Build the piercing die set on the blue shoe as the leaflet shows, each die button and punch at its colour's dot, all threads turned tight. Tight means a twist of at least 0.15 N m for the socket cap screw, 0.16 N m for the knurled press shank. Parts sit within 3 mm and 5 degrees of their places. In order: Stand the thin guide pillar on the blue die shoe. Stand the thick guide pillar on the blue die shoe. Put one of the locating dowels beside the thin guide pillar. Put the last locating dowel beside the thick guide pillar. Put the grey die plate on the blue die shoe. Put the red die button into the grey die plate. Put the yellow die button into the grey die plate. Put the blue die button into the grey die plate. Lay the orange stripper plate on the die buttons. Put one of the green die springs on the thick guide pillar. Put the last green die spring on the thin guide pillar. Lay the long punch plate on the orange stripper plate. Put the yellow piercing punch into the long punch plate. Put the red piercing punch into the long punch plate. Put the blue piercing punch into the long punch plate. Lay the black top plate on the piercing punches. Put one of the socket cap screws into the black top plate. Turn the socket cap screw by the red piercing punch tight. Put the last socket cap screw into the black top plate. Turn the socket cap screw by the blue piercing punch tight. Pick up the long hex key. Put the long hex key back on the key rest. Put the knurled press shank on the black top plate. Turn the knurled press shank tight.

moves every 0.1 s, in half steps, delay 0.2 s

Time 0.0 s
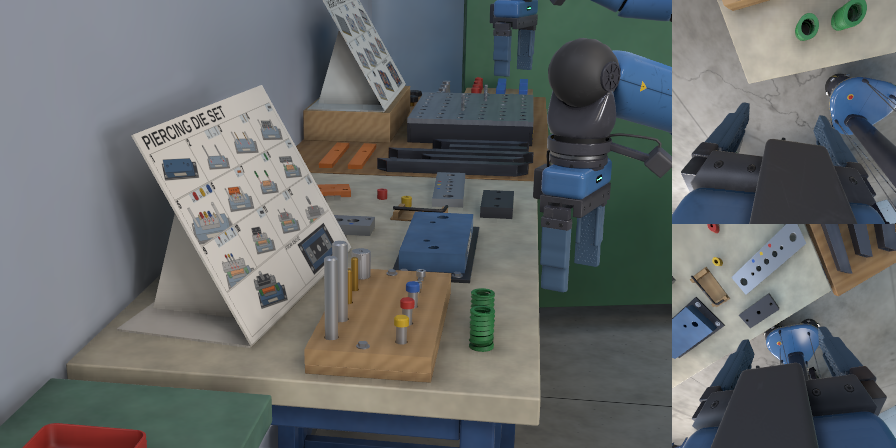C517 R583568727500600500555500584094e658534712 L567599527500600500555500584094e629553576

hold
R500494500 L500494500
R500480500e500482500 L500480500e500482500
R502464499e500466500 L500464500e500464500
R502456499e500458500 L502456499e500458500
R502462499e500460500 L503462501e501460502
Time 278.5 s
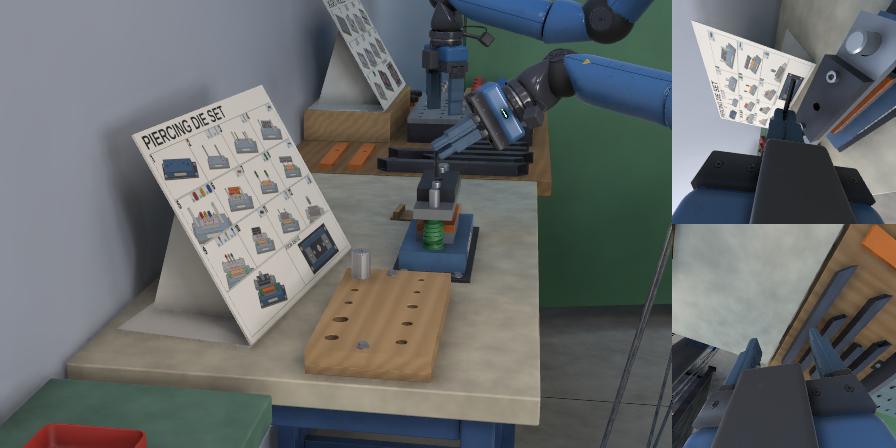C517 R555593762500600500457500590070e625543723 L538587638415550486551586497005e637555583

L502506499
L500504500
L500504500
hold
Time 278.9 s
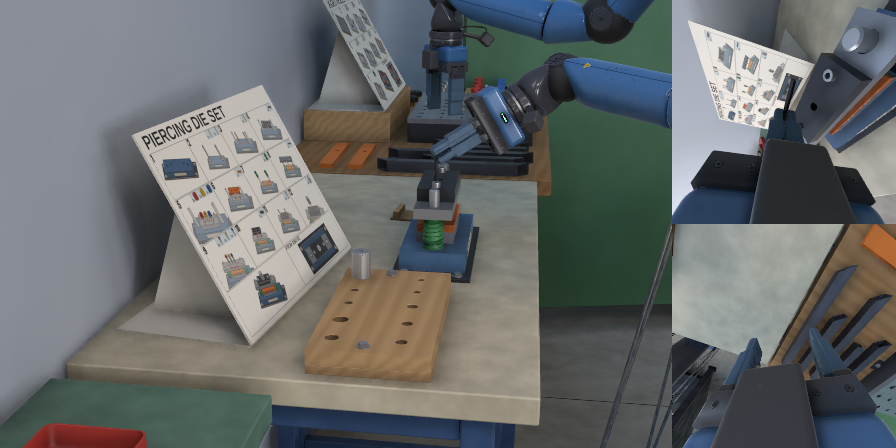C517 R555593762500600500457500590070e625543723 L538588638414550487551586496005e637555582

hold
hold
hold
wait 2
L502502499
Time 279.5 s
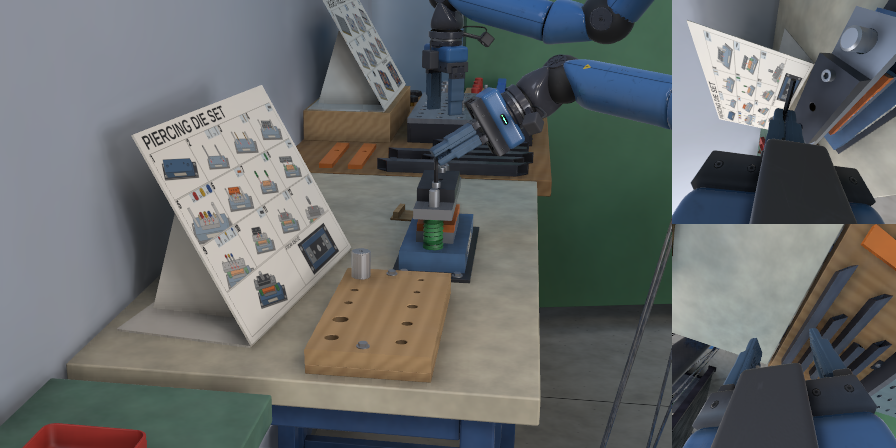C517 R555593762500600500457500590070e625543723 L538589638414550487551586496005e637555582

hold
hold
L500502500502500499500
hold
L500504500
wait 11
L498502501
hold
L497502502
hold
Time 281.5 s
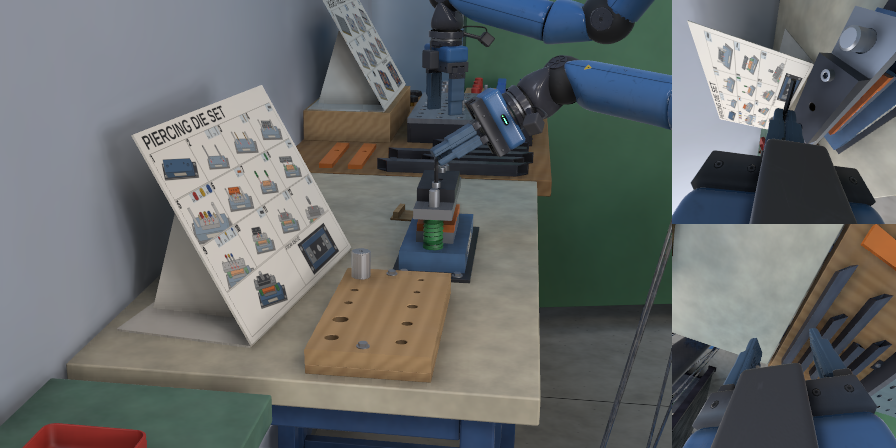C517 R555593762500600500457500590070e625543723 L538589638414549487550586496005e637555582

L497502502502498499500
L496502500502490499500
L495502499502490499500
L497504499
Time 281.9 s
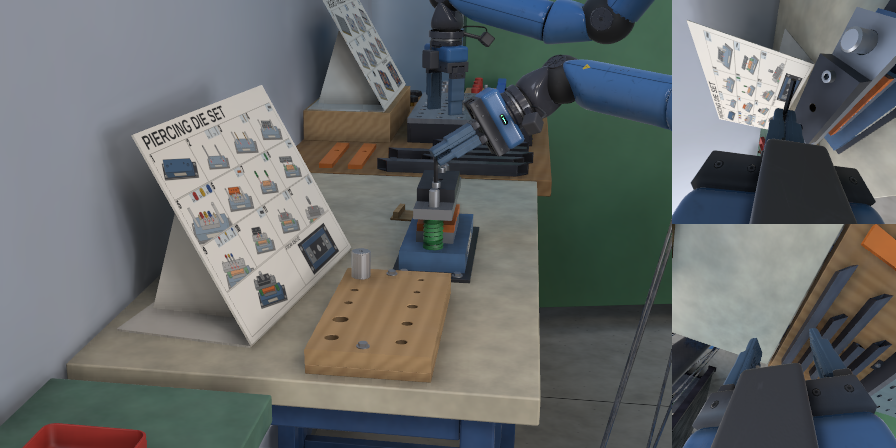C517 R555593762500600500457500590070e625543723 L538589638414550486551586497005e637555583

L502502499502504499500
L504502500502512499500
L506502499502514499500
L507502500502514499500
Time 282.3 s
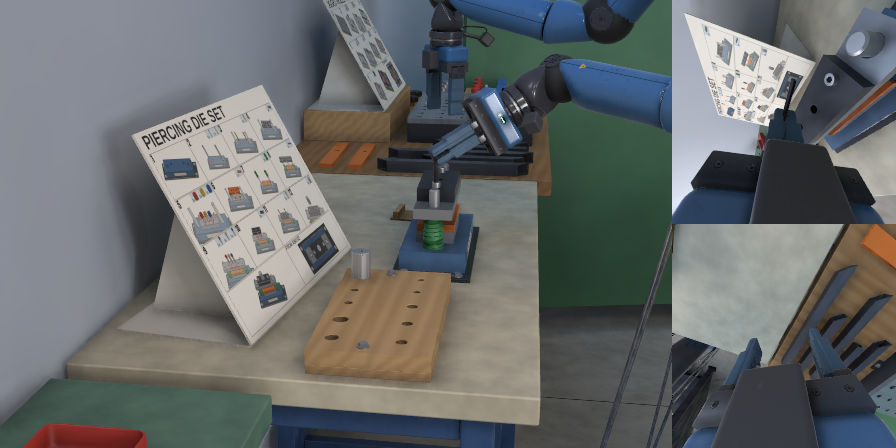C517 R555593762500600500457500590070e625543723 L538589638415550484551586498005e636555584

L504502502499510498500
hold
L497502502502496499500
L496502500503490501500
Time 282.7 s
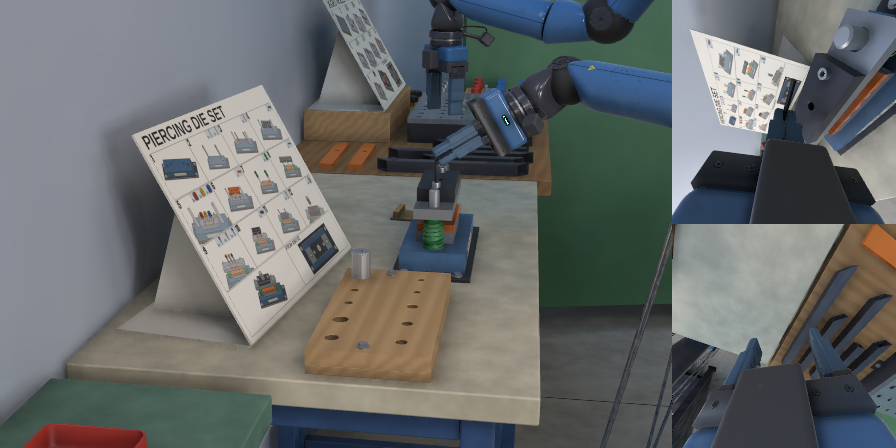C517 R555593761500600500457500590070e625543723 L539589638414550492550586493005e639554580

L496502498502490499500
L497502499
hold
hold
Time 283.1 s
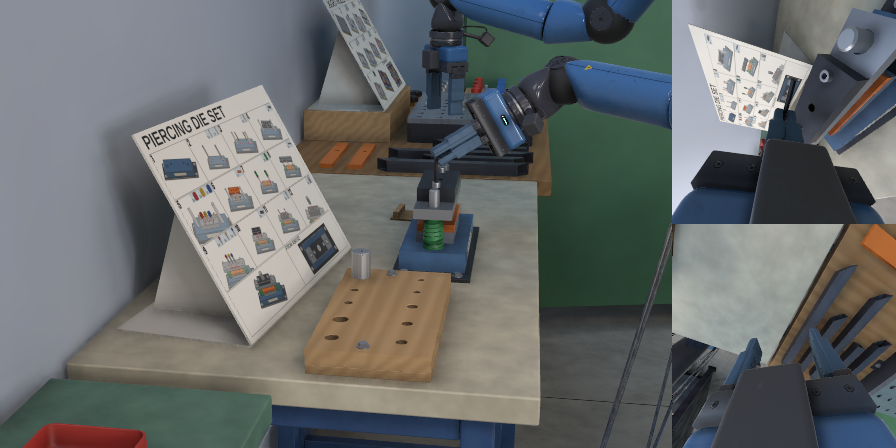C517 R555593762500600500457500590070e625543723 L538589638414550488551586496005e637554582

hold
hold
L497502499
hold
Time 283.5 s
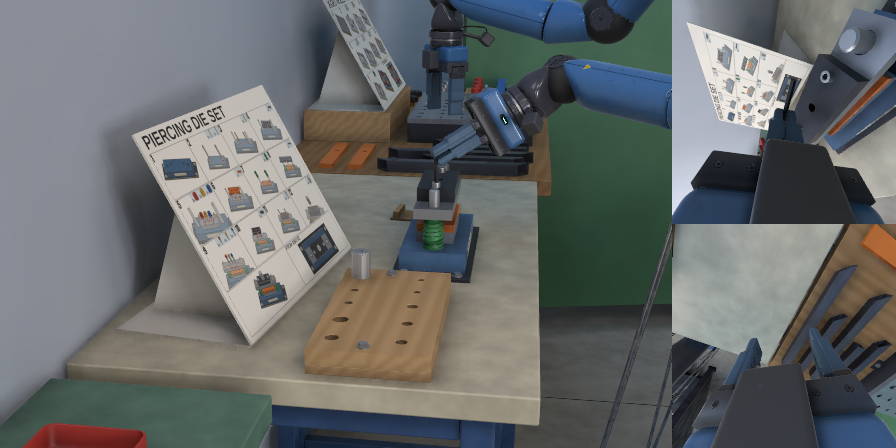C517 R555593762500600500457500590070e625543723 L538589638414550488551586496005e637555582

hold
L497504499
L495504499500494500500
L492502498500482500500
L492502498502480499500
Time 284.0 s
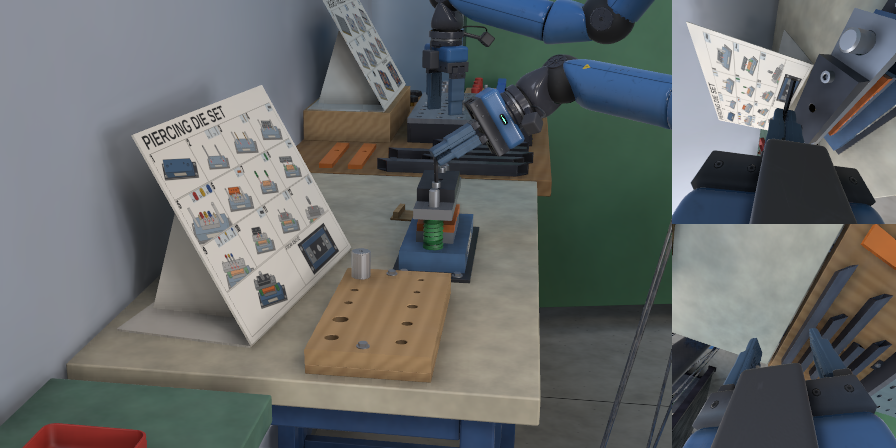C517 R555593762500600500457500590070e625543723 L538589638414550487551586496005e637555582

L496504498
L501504497502506499500
L508502498502522499500
L511502498502528499500
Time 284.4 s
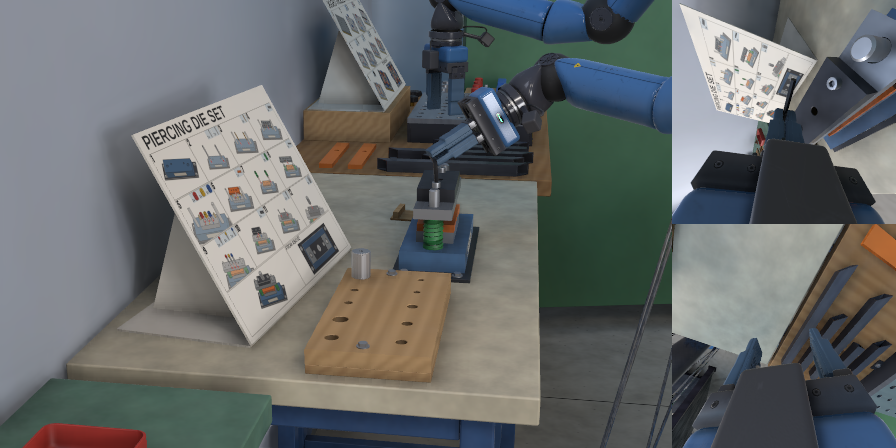C517 R555593762500600500457500590070e625543723 L537589638416550478551586501005e634556586

L509502499500526500500
L504504500500516500500
L500502500502504499500
L496502500501492497500
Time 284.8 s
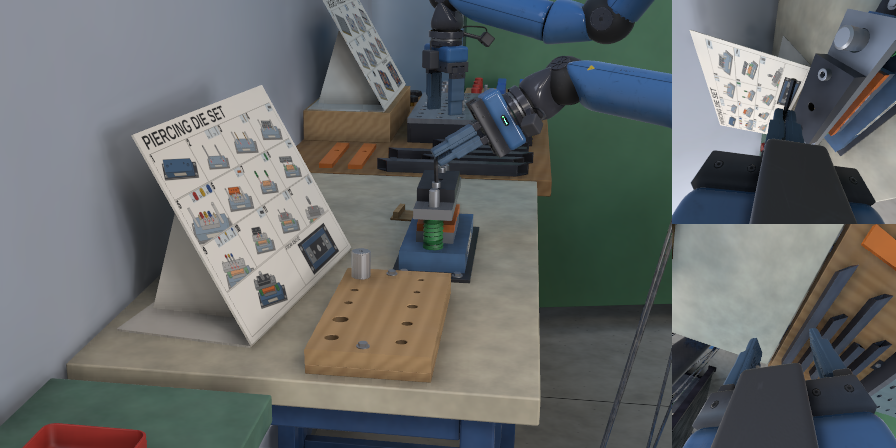C517 R555593761500600500457500590070e625543723 L539589638413550494550586492005e640553580

L493504500501482497500
L495504499500484500500
L497502499
L499502498502498499500
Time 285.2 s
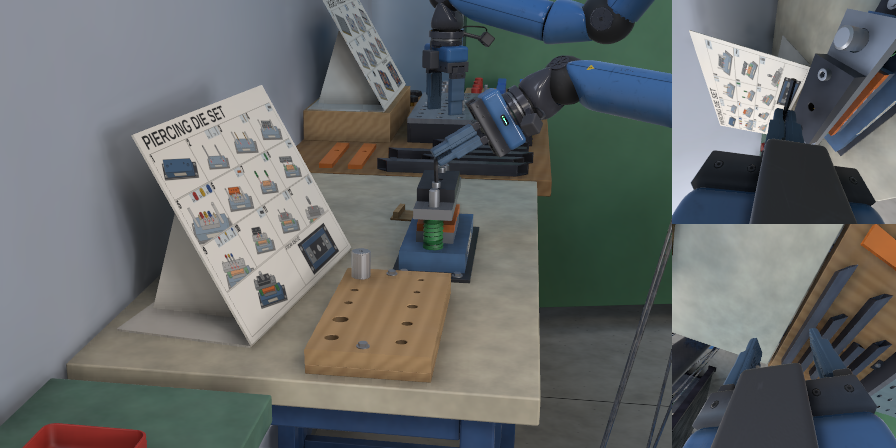C517 R555593762500600500457500590070e625543723 L538589638414550490551586494005e638554581

hold
hold
L500486500502498499500
L499476498502490499500
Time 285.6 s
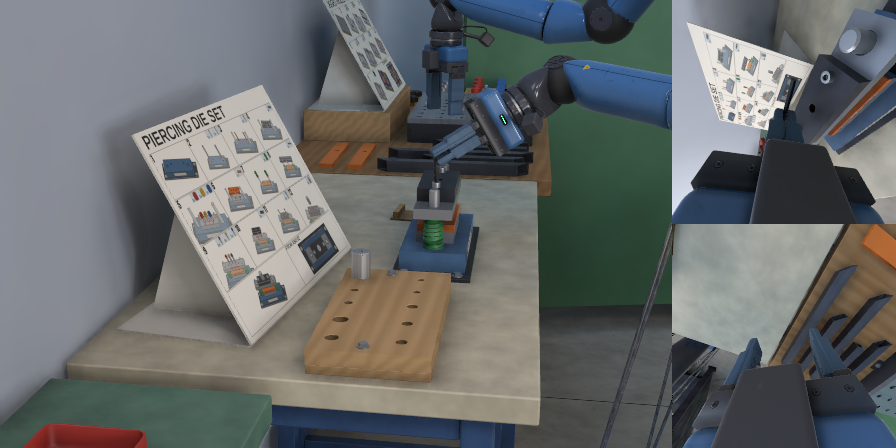C517 R555593762500600500457500590070e625543723 L538589638414550487551586496005e637555582

L490480494500470500500
L480490491501448502500
L477498493501428502500
L478504494501422502500
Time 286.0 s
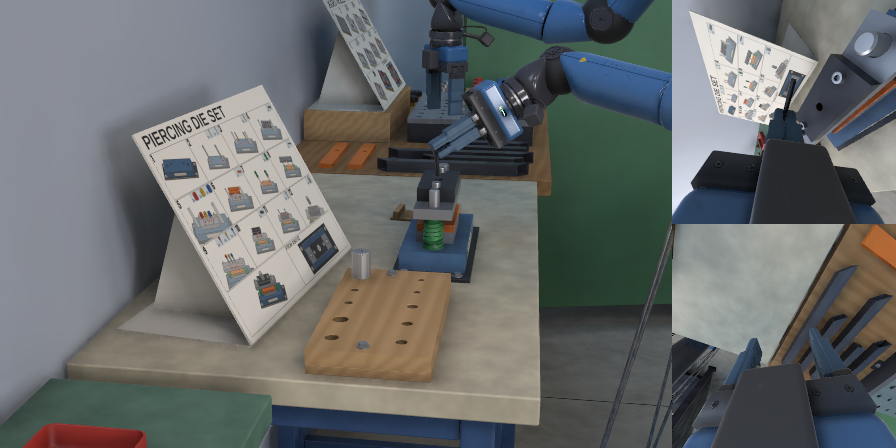C517 R555593761500600500457500590070e625543723 L537586637416550479551586502005e634556586

L482506497501434502500
L487506494501452502500
L494504494500474500500
hold
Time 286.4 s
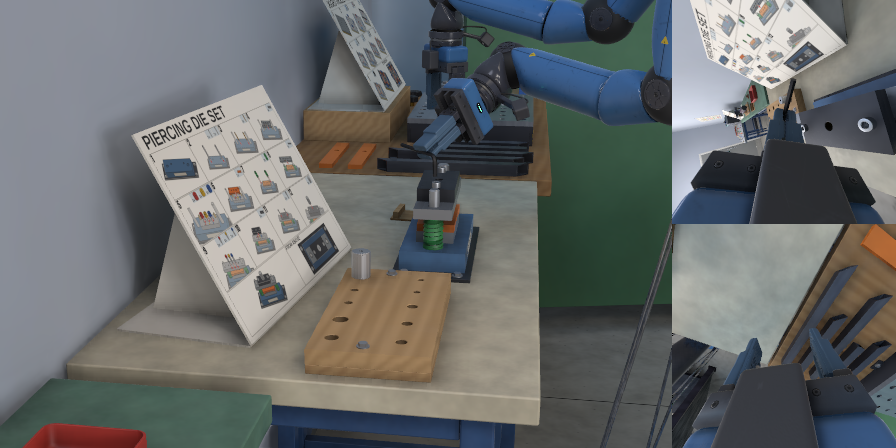C517 R555593762500600500457500590070e625543723 L533587636437549440542587527005e618558607

hold
hold
hold
hold
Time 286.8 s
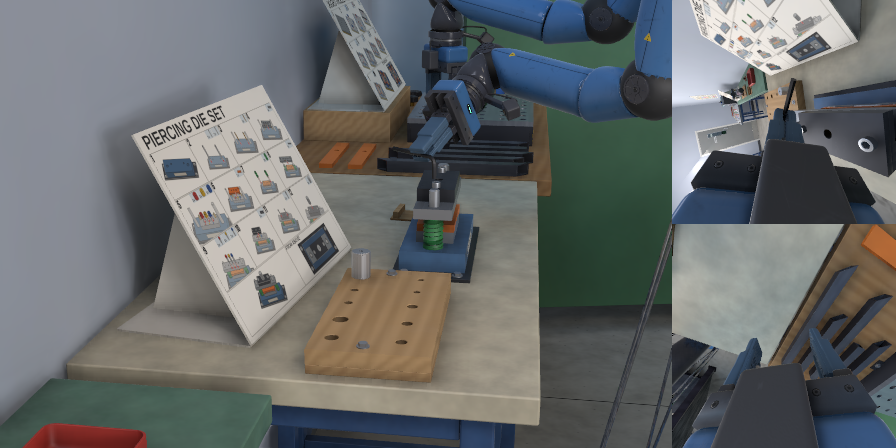C517 R555593761500600500457500590070e625543723 L532587635444549433538587532005e614557612

hold
hold
hold
L503502501500498500500
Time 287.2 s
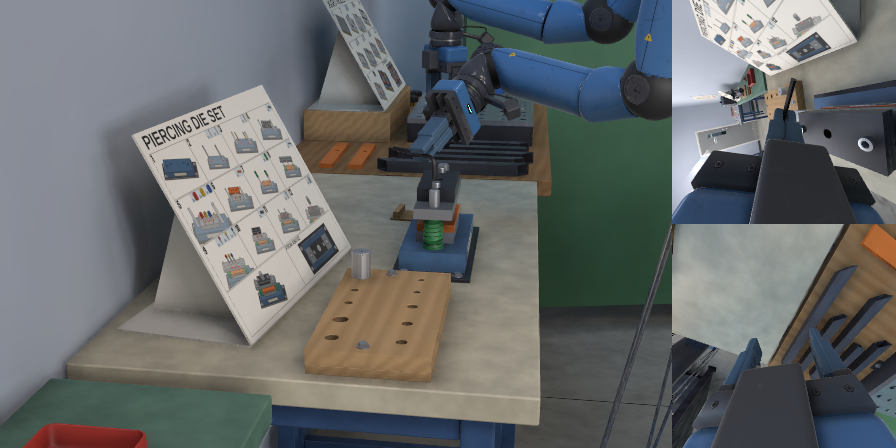C517 R555593762500600500457500590070e625543723 L532587635444549433538587532005e614557612

L504506502499498498500
L502506503499498498500
L501506502
L500504500
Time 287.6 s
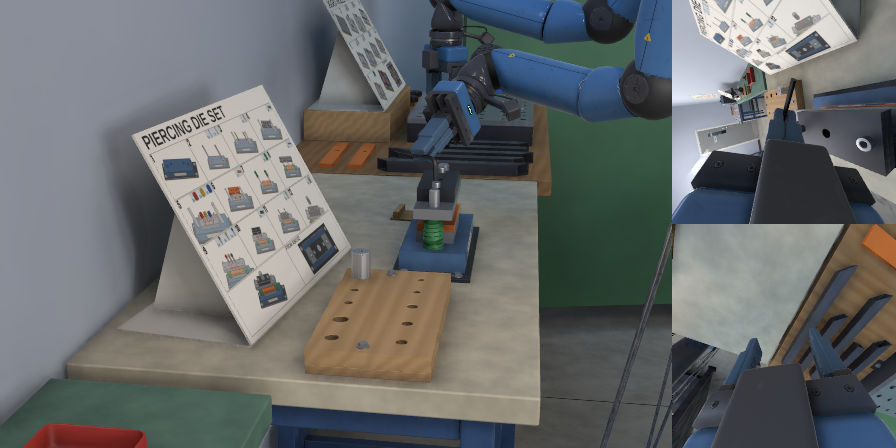C517 R555593762500600500457500590070e625543723 L532588636445549433538587532005e614557612

L500502500
hold
hold
L500502500
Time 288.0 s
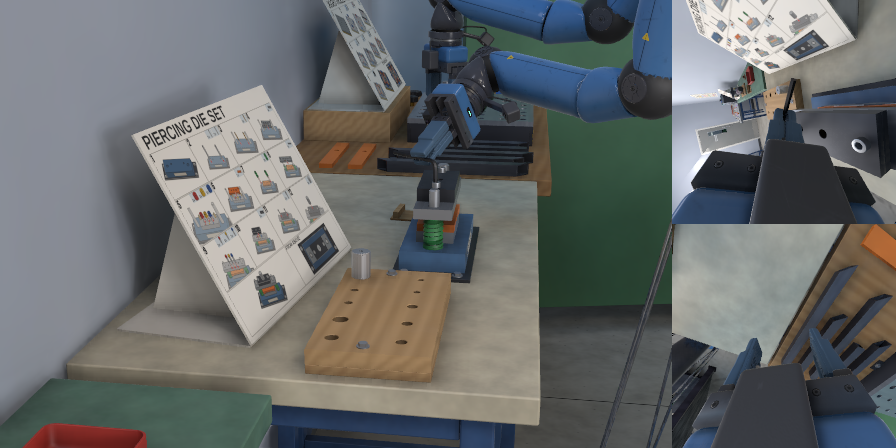C517 R555593762500600500457500590070e625543723 L532589636446549432539587532005e614557613

hold
L500504500
hold
hold
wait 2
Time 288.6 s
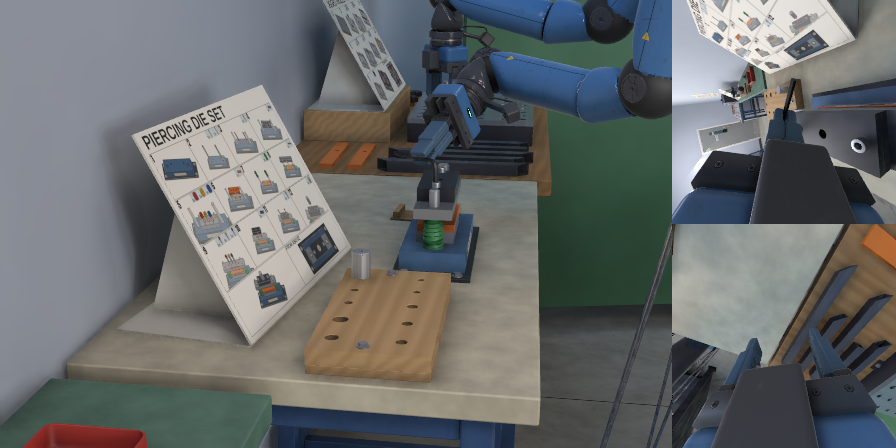C517 R555593762500600500457500590070e625543723 L532589636445549432538587532005e614557613

L499504498
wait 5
L502504499
hold
hold
hold
L502502499
L499502498502496499500
L498504497502490499500
L497502495502488499500
